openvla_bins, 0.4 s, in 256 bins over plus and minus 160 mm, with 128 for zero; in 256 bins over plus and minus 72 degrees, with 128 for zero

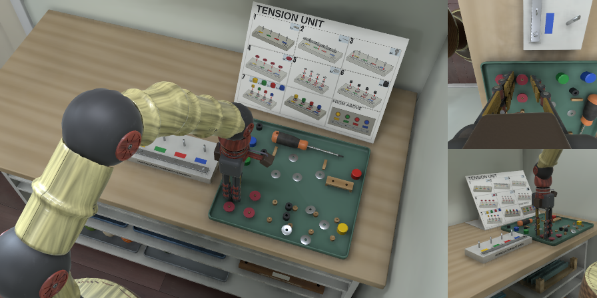R 29 97 1288, 2 57 82, 29 -79 53, 40. Camera 1153, -3 -56 -83

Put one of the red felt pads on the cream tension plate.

128 129 129 128 128 128 77
